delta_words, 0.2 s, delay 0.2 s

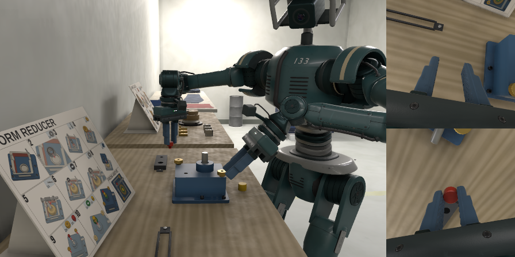R -76 264 1106, 0 100 1, -72 0 -69, 20. L 91 256 766, -71 71 -2, -4 0 100, 35. Base. Camera 392, 0 20 98, 100 -1 0

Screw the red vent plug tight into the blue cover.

R right 19 up 13 near 71 ccw 39 close 20 L right 0 tipaway 0 B500500500
